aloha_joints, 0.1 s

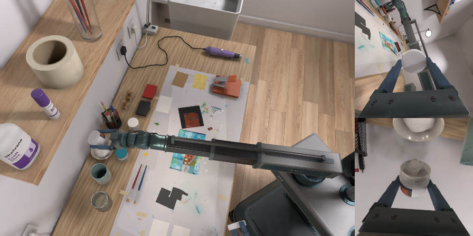R joints 38 168 168 -1 -15 2, 811 -767 151, 76 -60 -27, 62 78 1, 66. L joints -9 59 43 90 -96 165, 486 -140 216, -26 -97 0, -25 7 97, 66. Torso joints 486. Camera 741 -158 1252, -25 -41 -88, -87 50 1
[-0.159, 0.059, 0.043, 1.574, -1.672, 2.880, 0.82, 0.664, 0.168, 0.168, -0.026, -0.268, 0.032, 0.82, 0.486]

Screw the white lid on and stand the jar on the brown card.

[-0.159, 0.059, 0.043, 1.574, -1.672, 2.880, 0.69, 0.667, 0.171, 0.171, -0.041, -0.113, 0.045, 0.70, 0.486]
